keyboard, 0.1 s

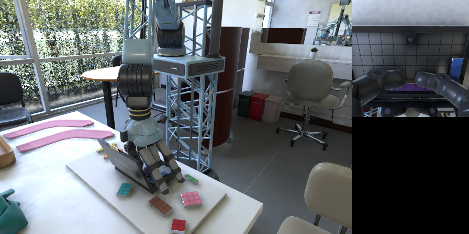R -96 400 554, 1 100 1, 72 0 -69, 14, tips 0 -20 158, 30 125 157, 0 17 161, -30 125 156. Base. Camera 438, 0 38 92, 100 -1 0

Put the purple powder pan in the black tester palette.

> a2 s2 x1
